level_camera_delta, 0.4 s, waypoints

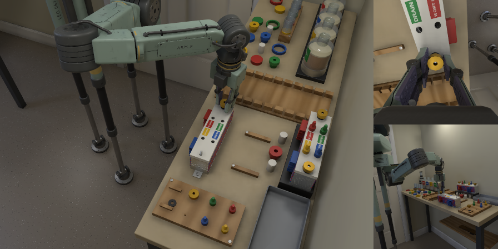R 106 793 715, 0 100 0, -81 0 59, 25. Base. Camera 889, -1 78 62, 100 1 0

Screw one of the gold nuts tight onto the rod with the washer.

R500501500500467500510
